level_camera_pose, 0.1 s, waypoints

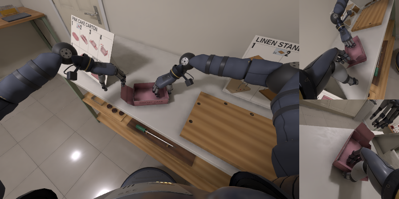R 75 500 416, 5 100 1, -99 5 -10, 35, tips 15 19 124, 21 70 124, 4 70 124, -13 74 122, -27 76 109. L -163 401 390, 14 99 3, -95 14 -26, 69, tips 15 3 125, 21 -82 125, 4 -80 125, -12 -79 122, -27 -85 110. Base. Head -4 53. Camera 516, 0 79 61, 100 0 0
R519625354505600501401505490035t500500500i500500500m500500500r500500500l500500500 L459600348514599503405514474069t500500500i500500500m500500500r500500500l500500500 B500500500 E500500

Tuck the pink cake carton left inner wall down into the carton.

R520629354507600500401507489039t500501500i500505502m500505501l500499500 L456601348516599502402517487048t500489500i500512500m500512500r500512500l500510500
